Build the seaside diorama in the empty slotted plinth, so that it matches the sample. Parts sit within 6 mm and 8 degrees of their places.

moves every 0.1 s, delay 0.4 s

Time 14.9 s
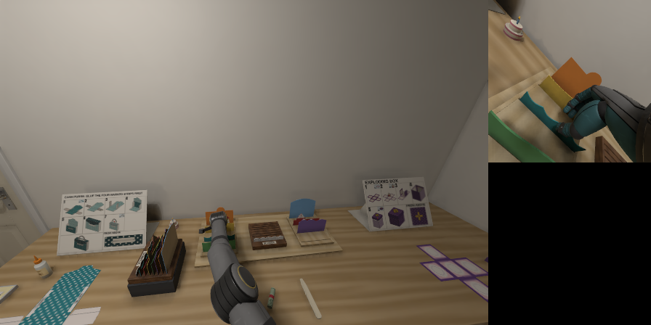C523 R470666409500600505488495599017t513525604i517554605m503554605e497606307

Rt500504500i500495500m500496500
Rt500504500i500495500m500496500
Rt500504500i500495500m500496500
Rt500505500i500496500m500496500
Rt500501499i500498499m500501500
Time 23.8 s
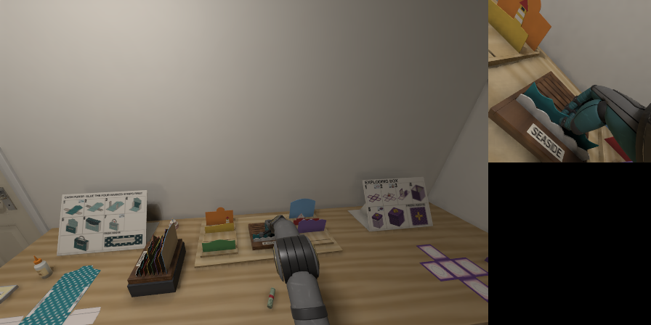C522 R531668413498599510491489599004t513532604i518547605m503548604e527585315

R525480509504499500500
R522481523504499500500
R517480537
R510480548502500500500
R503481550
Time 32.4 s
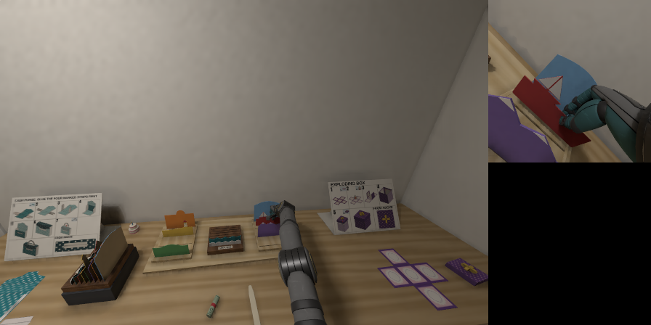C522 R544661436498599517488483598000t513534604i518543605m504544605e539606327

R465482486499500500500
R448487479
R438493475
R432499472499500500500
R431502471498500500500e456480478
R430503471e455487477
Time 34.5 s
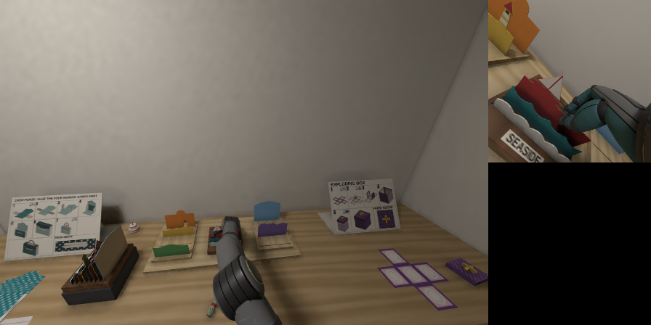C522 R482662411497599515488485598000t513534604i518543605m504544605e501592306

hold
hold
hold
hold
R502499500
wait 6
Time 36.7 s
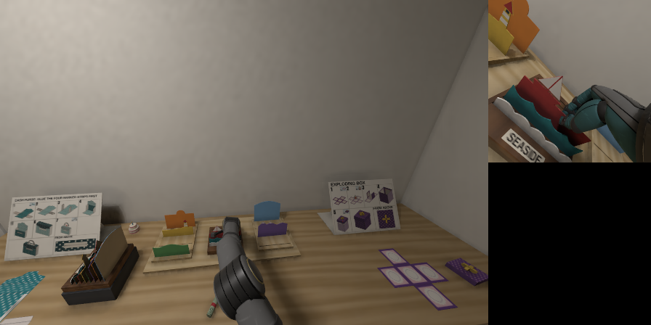C522 R483663411497599515488485598000t513534604i518543605m504544605e502592307

R501504500
hold
hold
hold
R501500501t501507498i499495498m500498499
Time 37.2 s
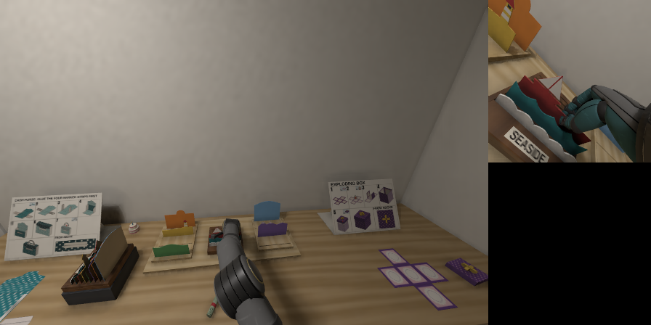C522 R483666411497599515488485598000t513534604i518543605m504544605e502593307

R501501501t500502499i500498499m500499499
Rt500499500i500501500m500501500
Rt500499500i500501500m500501500
R501499501t500498500i500502500m500502500
R500497501t500498500i500503500m500503500
R501492501501500500500t500494500i500507500m500506500
R500486500503500500500t500490500i500512500m500511500
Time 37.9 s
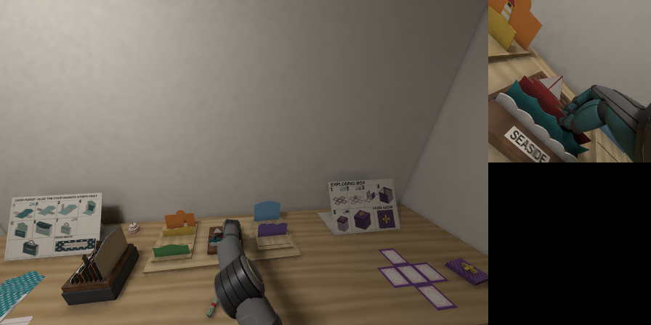C522 R483666411497599515488485598000t513532604i518544605m504545605e502594308

R498476502505500500500
R494467506507500500500
R486460516508500501500i499502500
R478458526508500501500
R474462532507500500500
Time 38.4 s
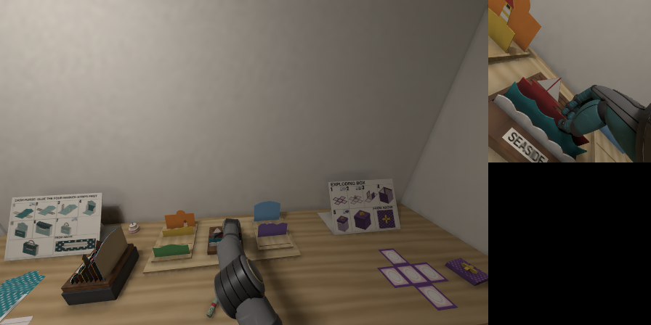C522 R483664412497599516488483598016t513525604i518554605m503553605e502592307

R473468533
R478477526
R484485518
R491492510
hold
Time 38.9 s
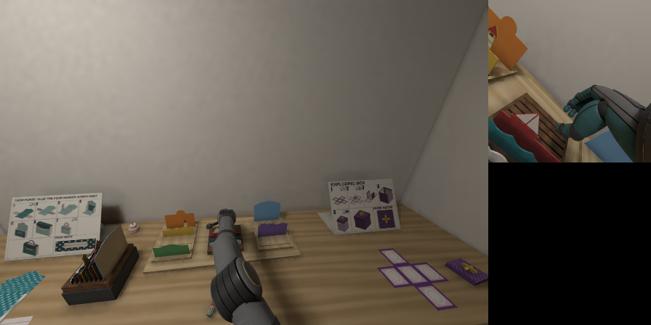C522 R476649420497597526488474596023t513521604i517557605m503557605e500598309

hold
hold
hold
hold
B500507500
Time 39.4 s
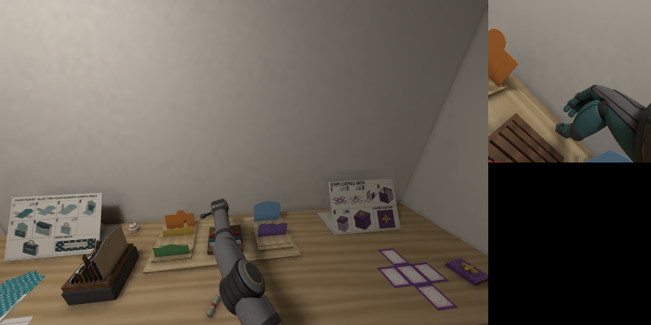C522 R470644426497596527488473596023t513521604i517557605m503557605e503606314

B500520500
B500535500
B500547500
B500557500
B500564500
B500567500
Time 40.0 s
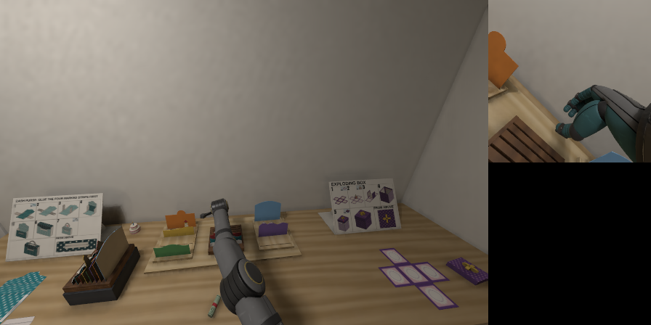C522 R467644426497596527488473595023t513521604i517557605m503557605e497606314

B500565500
B500560499
B500552499
B500541500
B500527500
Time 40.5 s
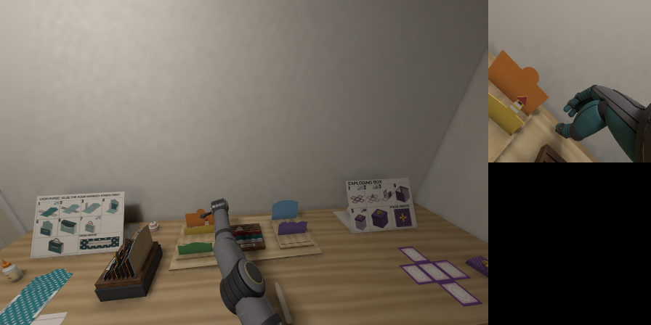C522 R462644425497596527488473595023t513521604i517557605m503557605e492605313

B500512500
hold
hold
hold
hold
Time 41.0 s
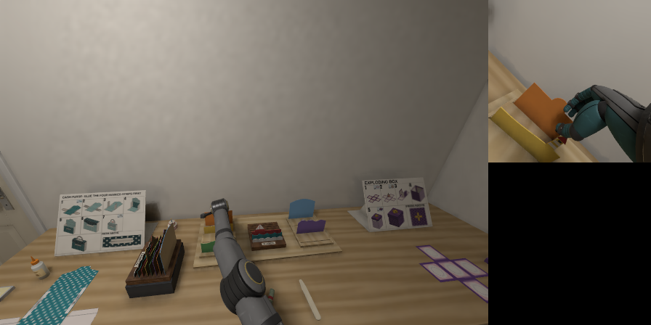C522 R466644426498596527490473596023t513521604i517557605m503557605e497605313

hold
hold
R501506500
R501514500
R501528500
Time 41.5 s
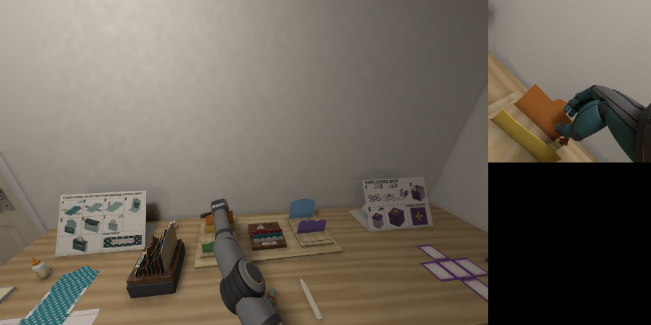C523 R470645423497596527489473596023t513521604i517557605m503557605e501607311

R502537500500499500500
R502537500
R502531500
R501518500
R501509500
hold
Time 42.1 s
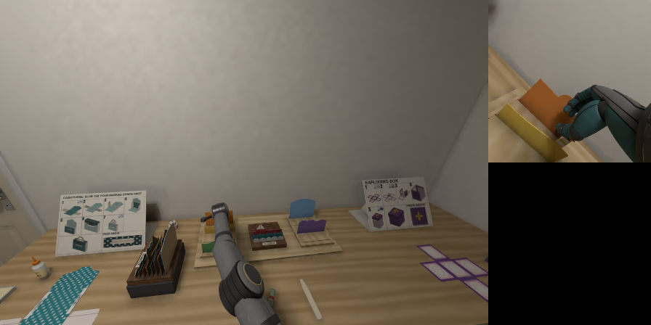C523 R470654423497596527489473596023t513521604i517557605m503557605e500610311

hold
hold
hold
hold
R501506500t500505500i500496500m500496500
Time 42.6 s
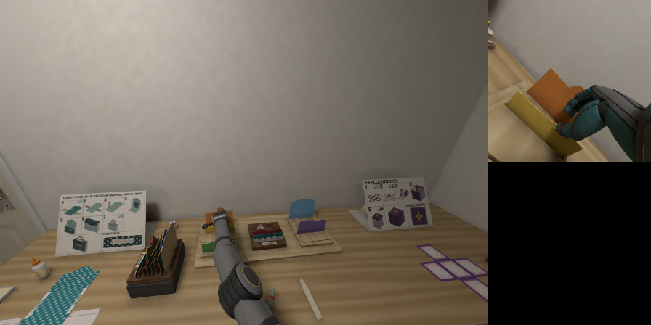C523 R470660423497596527488473596023t513521604i517557605m503557605e500612311

R501513500
R501519500i500495500m500496500
R501520500t500504500i500495500m500496500
R501515499i500495500m500496500
Rt499503500i500495500m500496500
Rt499504500i500495500m500496500
Ri500495500m500496500
Rt500504500i500495500m500496500
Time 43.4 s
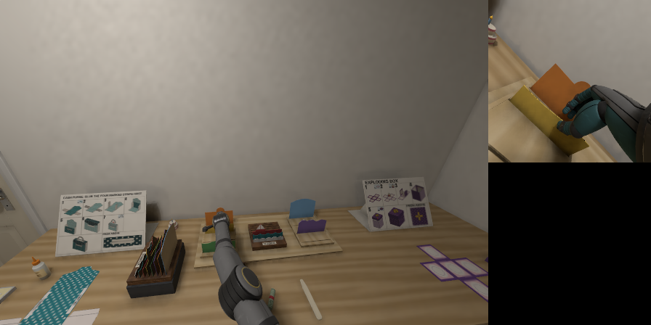C523 R470666423497596527488473596012t513527604i517551605m504552605e500615311

Rt500504500i500495500m500496500
Rt500504500m500496500
Rt500502499i500497499m500501500
Rt501506497i500495497m500500499
Rt501511495i499492496m500498498
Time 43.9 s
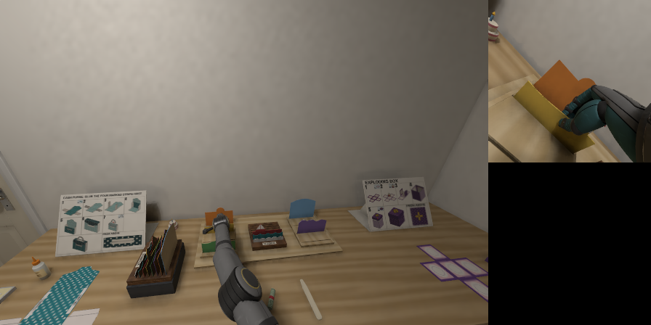C523 R470667423497596527488473595000t512532604i518544606m504545605e500615311

Rt501512496
Rt501510496i499492497
Rt503509497
Ri500493497
hold
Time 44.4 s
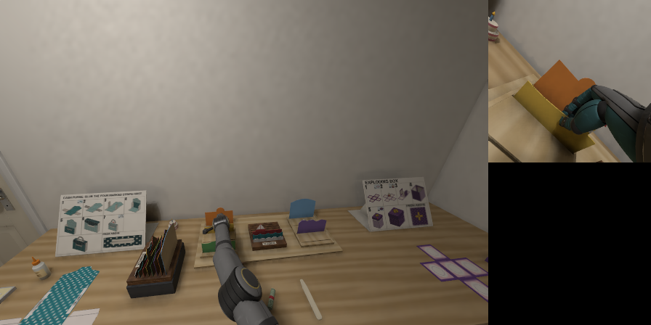C523 R470667423497596527488473596000t513534604i518543605m503545604e500615311

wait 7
R501496500
R501491500
R501483500
R501478500
R501477500
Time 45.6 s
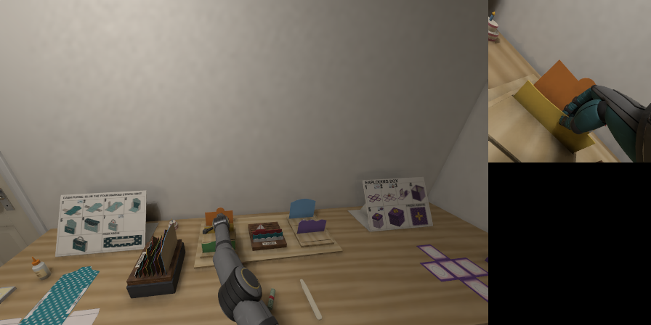C523 R470667423497596527488473596000t513534604i518543605m503545604e500615311

R501482500
R501488500
hold
hold
hold
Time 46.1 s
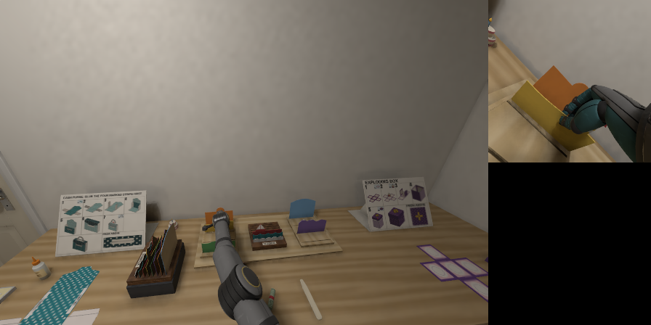C523 R470661423497596527488473596000t514534604i518543605m503545604e500611311

hold
R507498500
R516496499499501500500
R532493498498501500500
R548491497497501500500
R561489496496501500500
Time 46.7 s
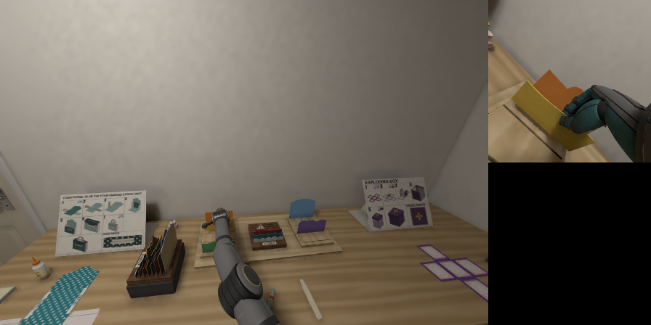C523 R470659423497596527488473596000t514534604i518543605m503545604e500611311

R569488494496501500500
R573487494496502499500e530462499
R575487494496502499500e533467500
R576487494496501499500e535472501
R576488494496501499500e539475501
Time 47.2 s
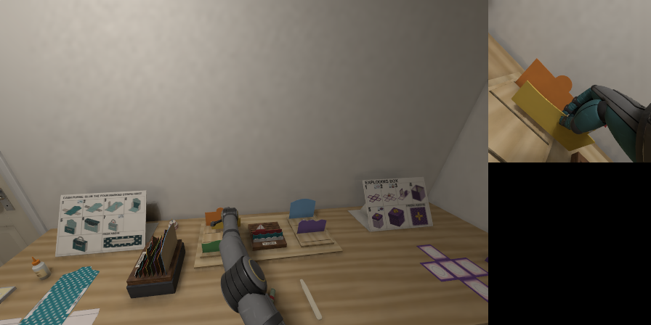C523 R488656422497597524490476597000t514534604i518543605m503545604e505598310

R575491494e541479501
R572497494e541485502
R560510495499500500500e537492504
R546521496
R528527497
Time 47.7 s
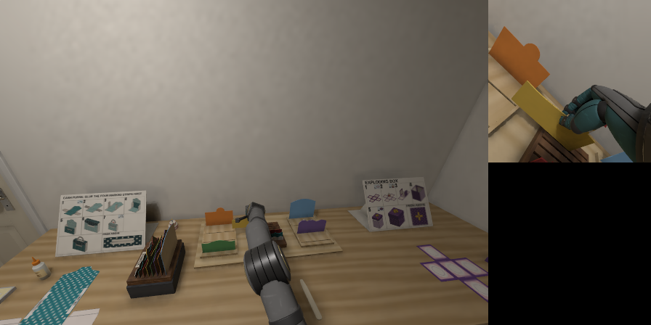C522 R512650422499598520492480598000t514534604i518543605m503545604e516585312

R515525499
R506517499
hold
hold
hold
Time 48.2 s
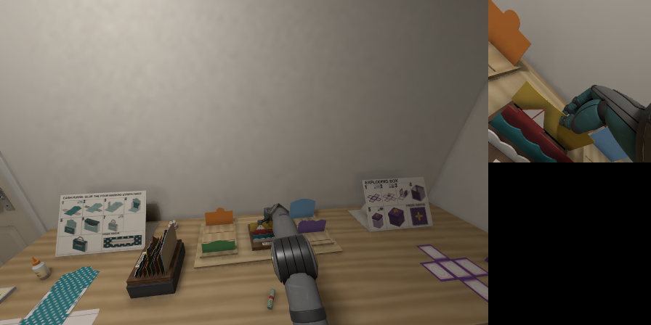C522 R531656420499598519492481598000t514534604i518543605m503545604e528584315

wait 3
R500500500
hold
R500502500
hold
R501504499
R501505500
R501506500
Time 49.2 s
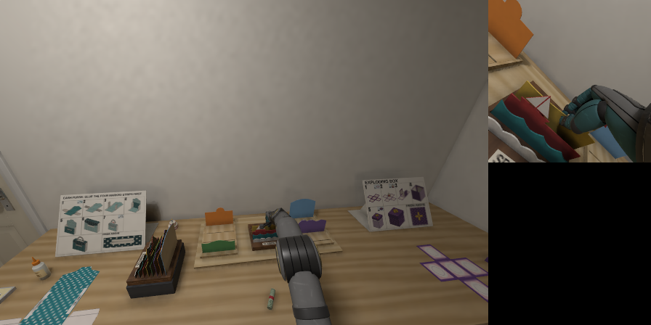C522 R532659420499598519492481598000t514534604i518543605m503545604e529585315

R500506500
R500506500
R500506500
R500505500
hold
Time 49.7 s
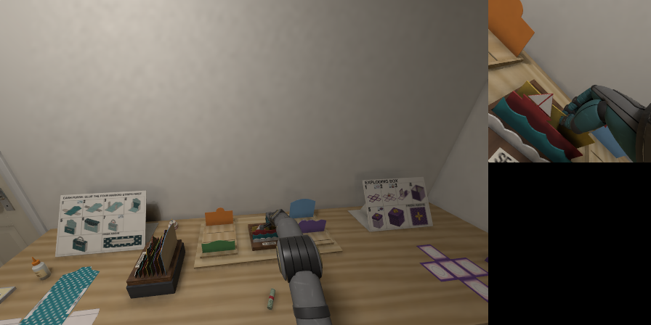C522 R532661420499598519492481598000t514534604i518543605m503545604e529585316

hold
hold
hold
hold
hold
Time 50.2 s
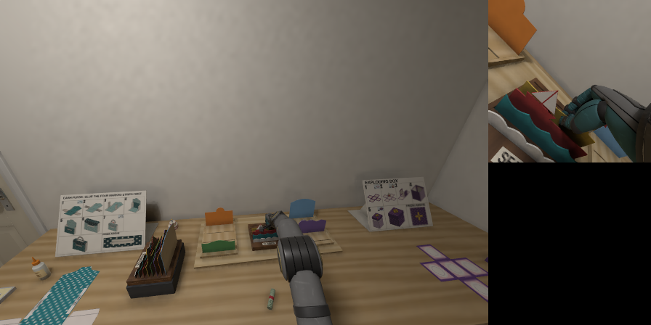C522 R532663420499598519492481598000t514534604i518543605m503545604e530586316

hold
R500500500
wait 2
Rt501505499i500497499m500499500
Rt500499500i500499500m500499500
R500501500i500501500m500501500
R500501500t500498500i500502500m500502500
R500499501t500498500i500503500m500503500
R500496501t500497500i500503500m500503500
R501490501499500500500t500491500i500510500m500509500
R500483500t500491500i500511500m500510500
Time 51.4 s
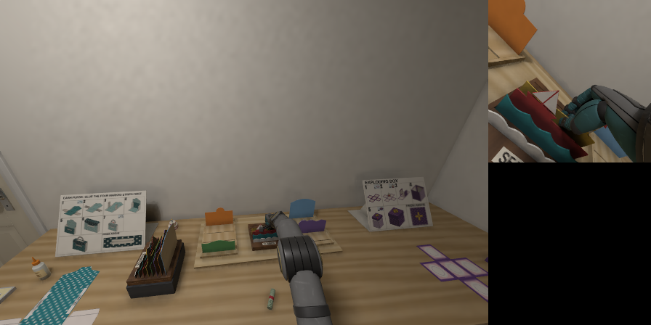C522 R532663420499598519492481598001t513532604i518545605m503546605e530586316

R497470499498500500500i499509500
R491460496497499500500t500496500i499505500
R478457491496499500500
R465462486495499500500m500501501
R450475481494499500500
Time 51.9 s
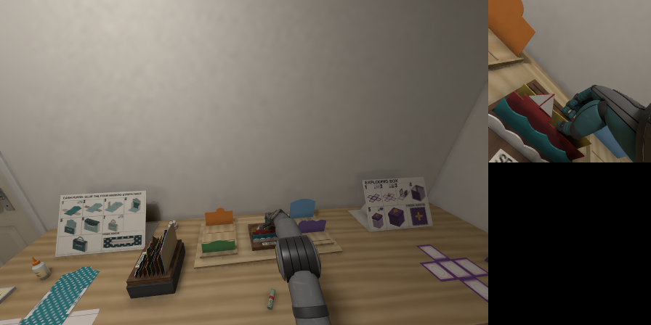C522 R532659420499598518492482598021t513523604i518556605m503556605e528585315

R440488477494499500500
R434498475494499499500
R432504473495499499500
R431506473496499499500
R431507473496499500500e462505479
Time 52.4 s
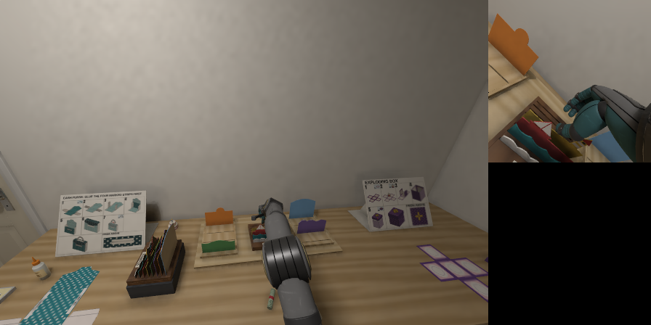C522 R517646415499599511490489599024t513521604i518558605m503558606e518580309

R431508473
R432509474
R435510475
R442511477
R457513483
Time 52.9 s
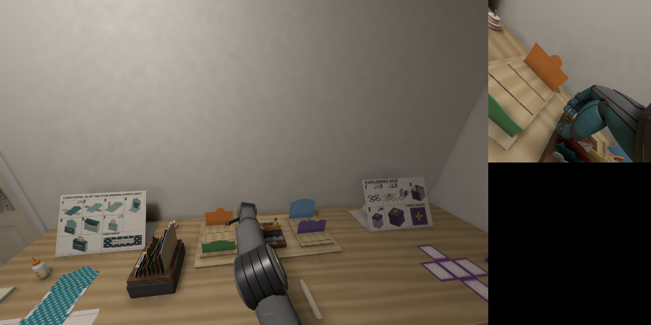C522 R490648404499600505489495599024t513521604i518558605m503558606e503580301

R473513489
R487509495
hold
hold
R501500500
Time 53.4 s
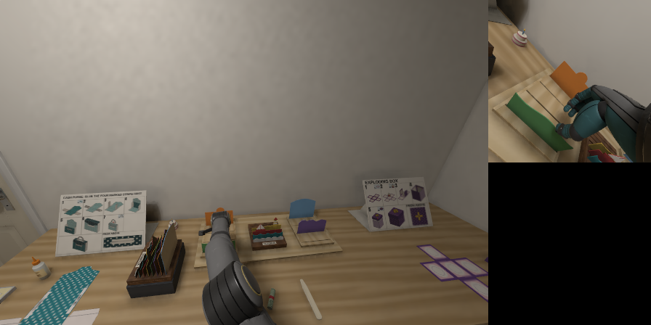C523 R472654394500600505488495599024t513521604i518558605m503558606e496586293

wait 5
R502499501
hold
hold
hold
hold
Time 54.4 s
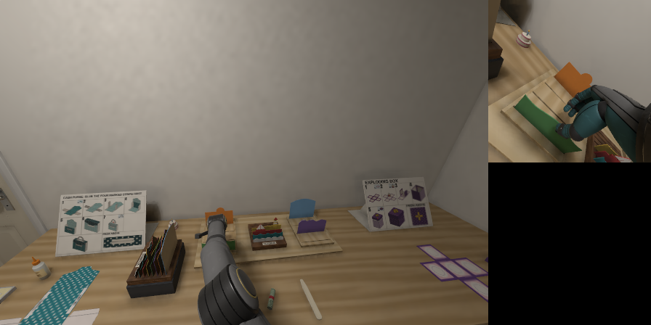C523 R471656393499600505488495599024t513521604i518558605m503558606e495586292

R501506500t500504501i500495500m500494500
R502513501
R502519501t500504500i500495500m500494500
R502520501t500506500i500495500m500494500
R501515500t500506500i500495500m500494500
Ri500495500m500494500
Rt500506500i500494500m500494500
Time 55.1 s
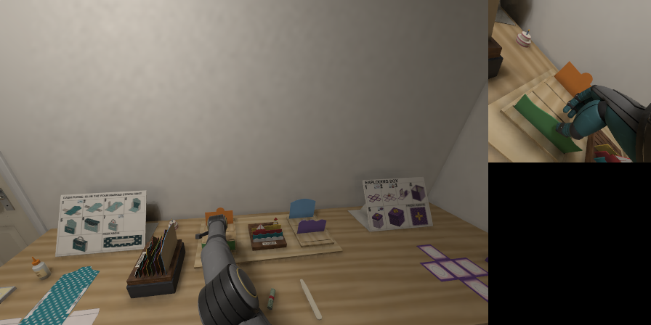C523 R471658393499600505488495599017t513524605i518554605m503553606e495587293

Rt499506500i500494500m500494500
Rt499506500i500494500
Rt500504499i500498499m500498499
Rt501508496i500496497m501497497
Rt502513494i499494496m501495496
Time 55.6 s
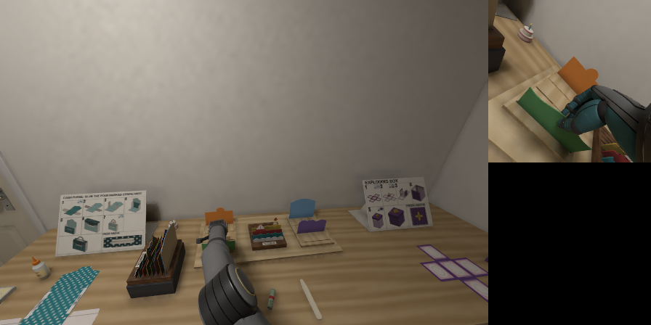C523 R471662393499600505488495599002t513531605i518547606m503545606e495589294

hold
hold
Rt501511496i500493498
hold
Rt502511496
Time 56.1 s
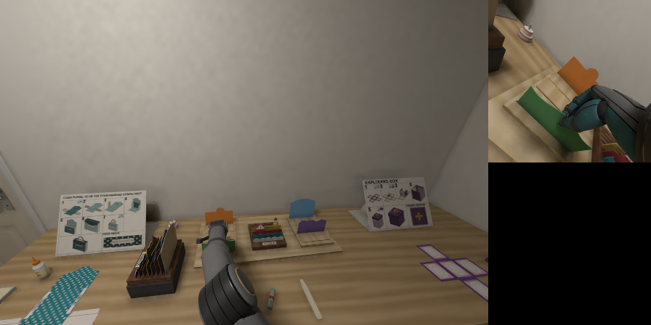C523 R471662393499600505488495599000t513534604i517544604m504544605e495589294

hold
hold
Rt501511496
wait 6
R501496500
R501491500
R501483500
R501477500
R501477500
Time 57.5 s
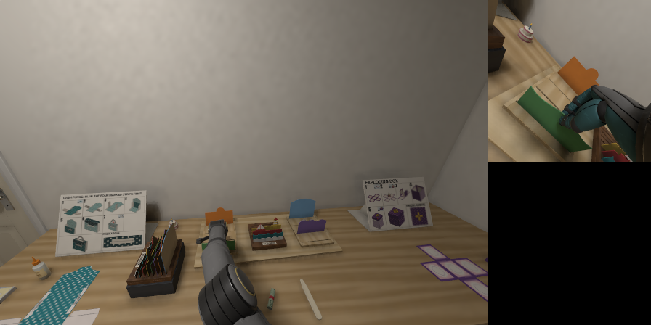C523 R471662393499600505488495599000t513534604i518543605m504544605e495589294

R501482500
R501489500
hold
hold
hold
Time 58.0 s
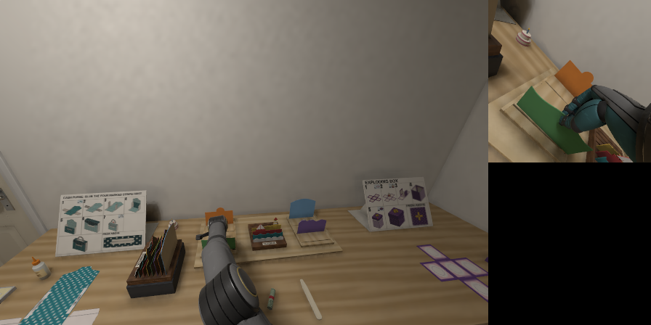C523 R471656393499600505488495599000t513534604i518544605m504543605e496586293

hold
R500499506
R500499514
R503498529
R508498542501499501500
R521497550
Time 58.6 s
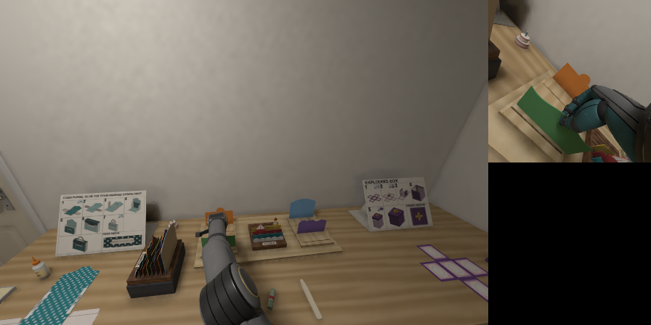C523 R471654393499600505488495599000t513534604i518544605m504543605e496586293

R535497550
R551496542501499502500
R562496532502498502500
R569496522e532492515
R572496515
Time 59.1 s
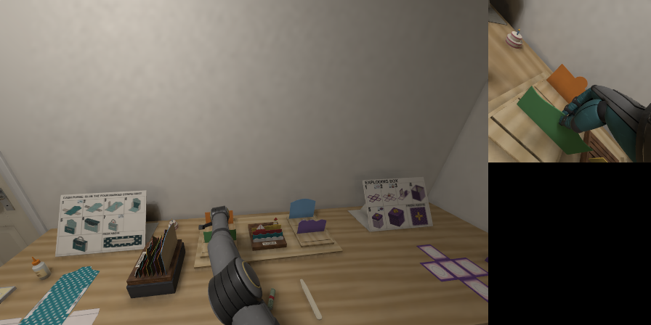C523 R474653406499600505488495599000t513534604i518544605m504543605e501595305

R573496511501499501500
R573497509
R573497508
R571499508
R564502507
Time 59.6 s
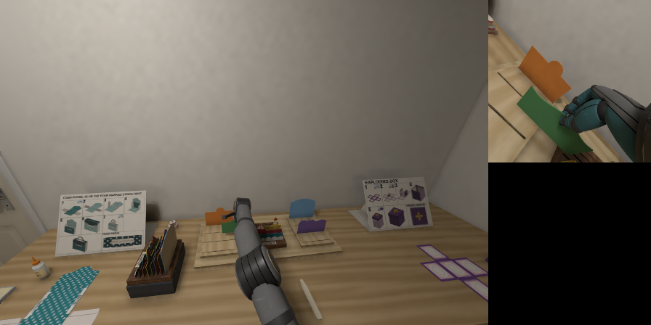C522 R495651420498600507486493599000t513534604i518544605m504543605e510592315

R553506506
R535509504
R520511502
R508509501
R503505500
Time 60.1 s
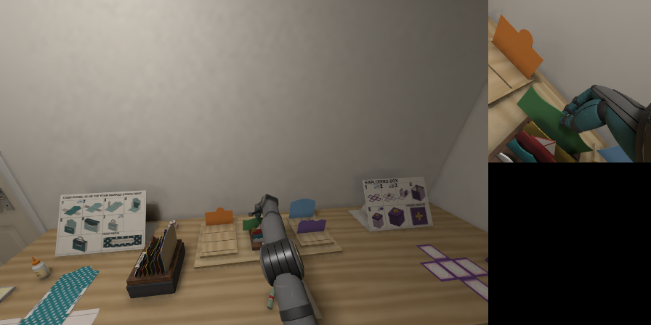C522 R522650423497600507486493599000t513534604i518544605m504543605e524591318

hold
hold
hold
hold
hold
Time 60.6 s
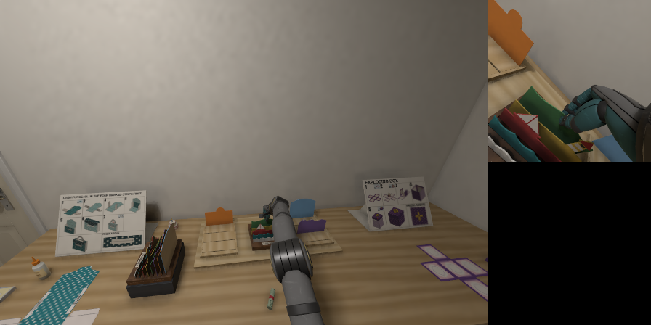C522 R529654424497600507486493599000t513534604i518544605m504543605e527592319

hold
hold
R500500500
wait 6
R500500500500499500500
R500501500
R500502500
R500504500
R501505500
R501506499
R501506499
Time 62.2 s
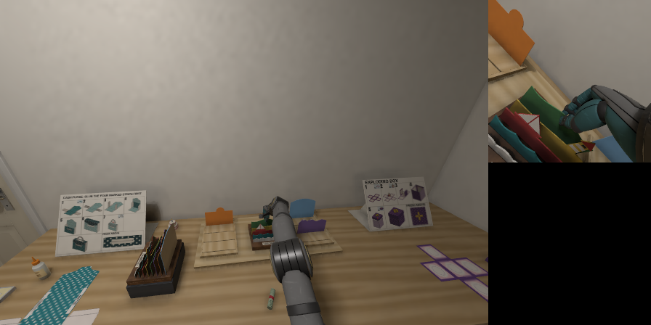C522 R529654424497600507485493599000t513534604i518544605m504543605e527592319

R501506500
R501506500
hold
R500503500
R500501500
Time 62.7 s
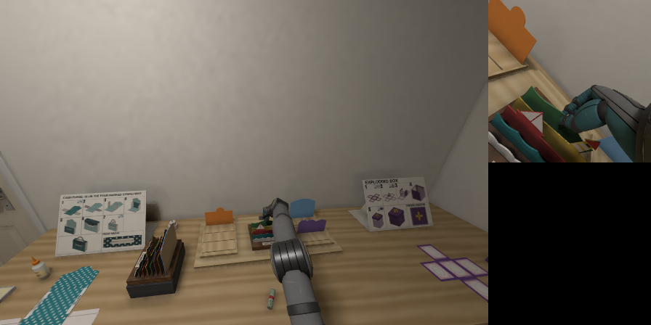C522 R529657423497600507485493599000t513534604i518544605m504543605e527593320

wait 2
Rt501506498i500497499m500498499
Rt499500500i500499500m500499500
R500501500t500499500i500501500m500501500
Rt500498500i500502500m500502500
R500499501t500498500i500503500m500503500
R500496502t500498500i500503500m500503500
R501491501501500500500t500492500i500509500m500509500
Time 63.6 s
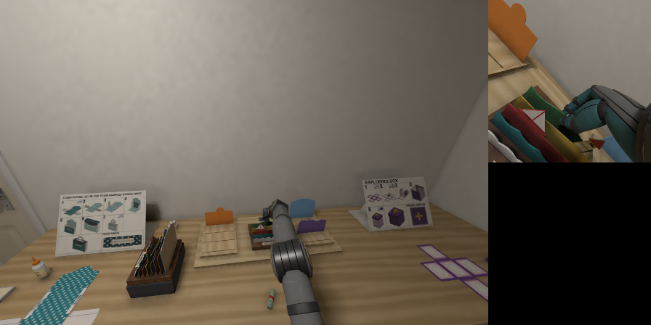C522 R529658424497600507485492599000t513532605i518544605m504544605e527593320

R501485500502500500500t500489500i500512500m500512500
R504473499504501500500
R508462498506501500500
R520458498508502501500
R533462498509502501500e513478488
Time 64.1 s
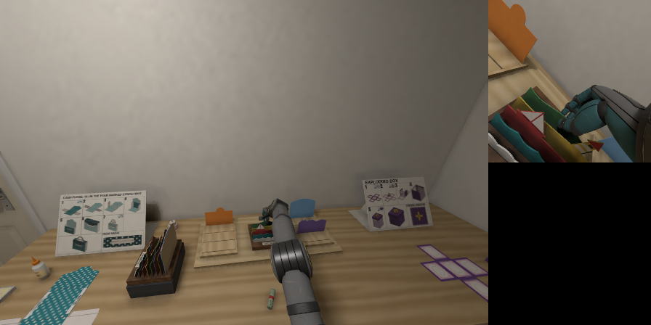C522 R529656424497600508485492599015t513525605i518553605m504553605e527593320

R549474499509502501500i499500500e522483491
R560486499509502500500e530489494
R568497500509502500500e537496497
R570504500509501500500e541502499
R571506500508501501500e541509501
